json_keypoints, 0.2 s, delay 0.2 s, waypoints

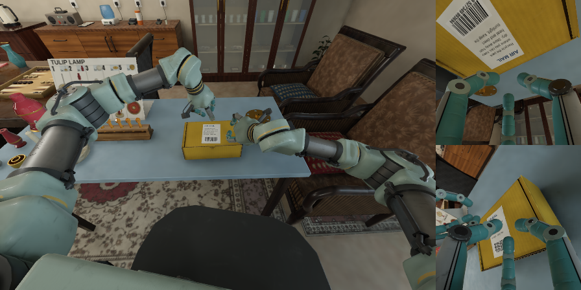R 558 19 135, 70 45 -56, -47 -30 -83, 22, tips 0 -19 146, 17 10 147, -17 10 147. L 625 130 146, 37 -17 -91, -6 98 -20, 30, tips 0 23 147, 20 -11 147, -20 -11 147. Base. Head 9 47. Camera 91 3 543, 67 11 -73, 16 -99 -1
{"right": {"points": [474.3, -35.0, 202.0, 568.2, 25.0, 152.6, 548.3, 12.2, 117.5], "thumb": [0.0, -18.6, 146.3], "index": [16.6, 9.6, 146.8], "middle": [-17.0, 10.0, 146.7]}, "left": {"points": [581.0, 149.8, 255.4, 623.8, 154.2, 140.6, 626.9, 105.1, 150.9], "thumb": [0.0, 22.9, 146.7], "index": [20.2, -11.1, 146.7], "middle": [-20.4, -11.4, 146.7]}, "base": [0.0, 0.0, 0.000], "head": [0.159, 0.828]}

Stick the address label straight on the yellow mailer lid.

{"right": {"points": [478.9, -59.9, 229.0, 581.5, 5.6, 194.9, 544.2, -18.3, 129.1], "thumb": [0.0, -37.6, 146.3], "index": [33.0, 18.9, 146.8], "middle": [-32.5, 19.1, 146.7]}, "left": {"points": [564.8, 195.8, 282.0, 606.8, 217.0, 163.5, 611.7, 133.2, 181.4], "thumb": [0.0, 40.6, 146.7], "index": [35.7, -20.4, 146.7], "middle": [-35.8, -20.8, 146.7]}, "base": [0.0, 0.4, 0.000], "head": [0.147, 0.824]}
